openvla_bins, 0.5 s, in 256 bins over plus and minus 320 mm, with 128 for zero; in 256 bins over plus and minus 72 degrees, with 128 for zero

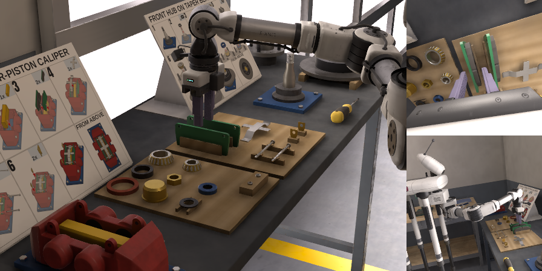R 1 -41 1531, -1 92 40, 52 -34 78, 35. Base. Camera 1536, 0 -92 -40

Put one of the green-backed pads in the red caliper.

128 139 132 128 125 127 81 128 128 128
